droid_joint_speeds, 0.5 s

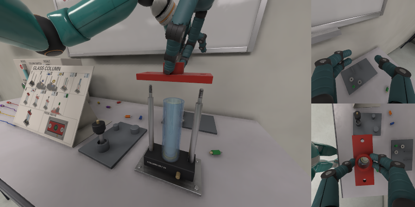R joints 107 13 -60 84 96 -87 69, 347 199 1056, -9 28 -95, 91 41 3, 32, tips 0 -24 145, 12 23 146, -12 27 147. L joints 51 74 -19 118 53 -65 131, 586 288 1102, 83 -16 -53, -19 -98 0, 54, tips 0 36 145, 12 -35 146, -12 -35 147. Torso joints 469. Base. Head 46 21. Camera 173 67 1058, 65 67 -36, 72 -70 0

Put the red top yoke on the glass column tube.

[-0.06, -0.02, -0.04, -0.04, -0.05, 0.04, -0.05, 0.86, 0.000, 0.000, 0.000, 0.000, 0.000, 0.000, 0.000, 0.000, 0.000, 0.00, 0.00, 0.00, 0.00, 0.00, 0.00, 0.00, 0.57, 0.000, 0.000, 0.000, 0.000, 0.000, 0.000, 0.000, 0.000, 0.000, 0.000, 0.000, 0.000, 0.000, 0.00, 0.00]
